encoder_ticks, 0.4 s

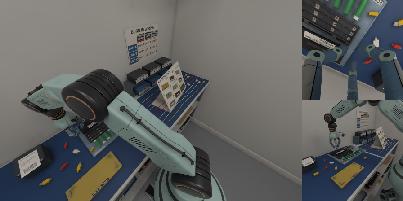R joints -22 37 73 -8 65 -66, 547 206 146, 0 -8 -100, -2 100 -8, 26, tips 0 -21 146, 18 11 146, -18 11 146. Torso joints 286. Base. Camera 26 149 680, 47 -53 -70, -75 -66 0
1793,2469,2876,1960,2793,1302,26,0,-21,146,18,11,146,-18,11,146,286,0,0,2048

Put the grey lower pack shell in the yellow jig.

1789,2509,2894,1949,2734,1314,27,0,-21,147,18,11,147,-18,11,147,286,0,0,2048
